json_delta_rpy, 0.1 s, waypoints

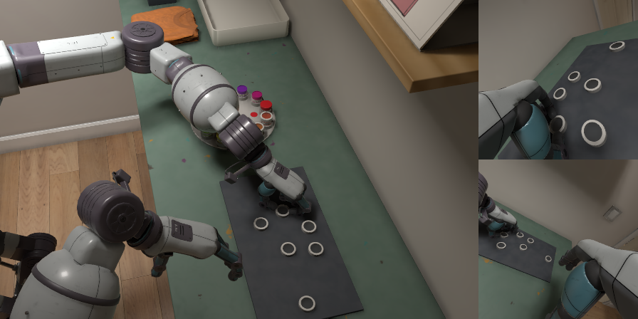R 680 -306 227, 0 0 -100, 100 0 0, 119, tips 21 -14 152, 30 130 154, 6 130 155. L 896 -22 7, 2 0 -100, -94 34 -2, 16, tips 24 -33 132, 26 -84 134, 9 -56 78. Base. Camera 732 -805 1088, 4 67 -74, 100 -6 0

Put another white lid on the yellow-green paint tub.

{"right": {"position": {"x": 0.5, "y": -0.1, "z": -0.3}, "thumb": {"thumb_x": -0.2, "thumb_y": 0.2, "thumb_z": 0.1}, "index": {"index_x": 0.1, "index_y": 0.1, "index_z": 0.4}}, "left": {"position": {"x": -2.8, "y": 3.2, "z": 24.0}, "rotation": {"roll": 0.0, "pitch": 0.1, "yaw": -0.4}, "grip": 0.00, "thumb": {"thumb_x": 0.9, "thumb_y": -9.7, "thumb_z": -3.5}, "index": {"index_x": 1.6, "index_y": 10.3, "index_z": -3.4}, "middle": {"middle_x": 0.0, "middle_y": 0.6, "middle_z": 0.5}}, "base": {"forward": -0.2, "left": 0.3, "turn_left": 0.0}}
